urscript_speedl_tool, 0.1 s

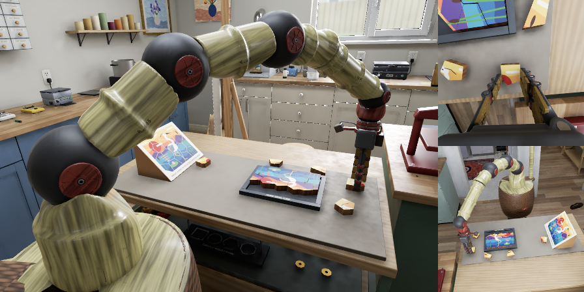R 442 459 798, 0 100 0, 49 0 87, 44. Base. Camera 1359, -1 38 93, 100 3 0

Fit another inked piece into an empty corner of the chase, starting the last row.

speedl(in_tool([0.105, -0.051, -0.095, 0.01, 0.01, -0.56]), a=5)
rq_move(185)
set_base([0.000, 0.000, 0.00])
